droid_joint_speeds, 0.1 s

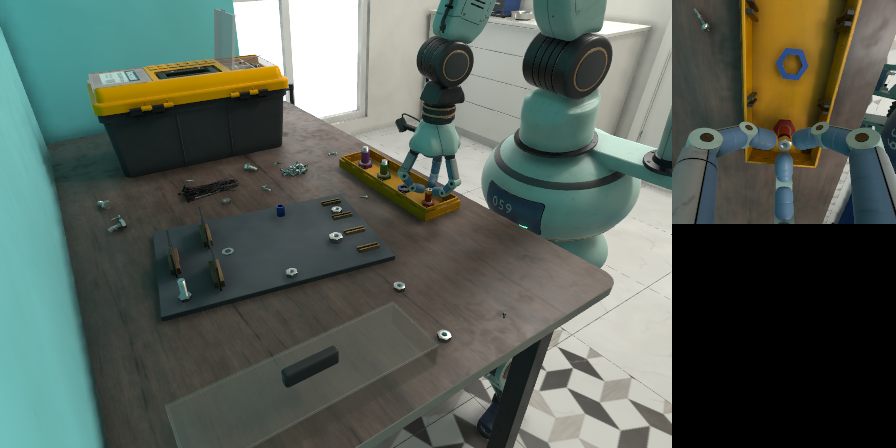R joints 10 6 144 5 19 -169, 251 -48 37, 0 0 -100, -90 43 0, 18, tips 0 -17 133, 15 9 133, -15 8 133. Torso joints 161. Base. Camera 835 505 453, -46 -71 -53, -83 55 -1

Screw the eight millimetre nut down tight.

[0.00, 0.00, 0.00, 0.00, 0.00, 0.11, 0.94, 0.000, 0.000, 0.000, 0.000, 0.000, 0.000, 0.000, 0.000, 0.000, 0.000, 0.000, 0.000, 0.00]
